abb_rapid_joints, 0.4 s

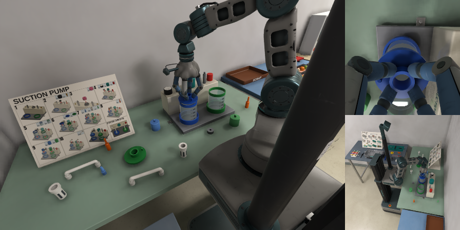R joints 56 -88 9 106 0 65 77, 447 54 163, 0 0 -100, 73 -69 0, 30, tips 0 -25 157, 24 0 157, 0 24 157, -25 0 157. Torso joints 588. Base. Camera -130 376 534, 75 -30 -59, -43 -90 -9
MoveAbsJ [55.5,-88.4,8.6,106.5,-0.5,65.0,76.5], vmax, fine, tool0;
g_MoveTo 30.4;
Set_thumb [0.0,-25.3,156.7];
Set_index [24.4,0.0,157.0];
Set_middle [0.0,24.1,157.4];
Set_ring [-25.0,0.0,156.9];
Set_torso [587.8];
Set_base [0.0,0.0,0.0];

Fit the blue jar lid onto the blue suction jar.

MoveAbsJ [55.6,-88.3,11.1,108.8,-0.5,60.2,76.3], vmax, fine, tool0;
g_MoveTo 15.8;
Set_thumb [0.0,-7.1,148.3];
Set_index [-0.9,0.0,142.7];
Set_middle [0.0,-3.3,141.8];
Set_ring [0.2,0.0,142.6];
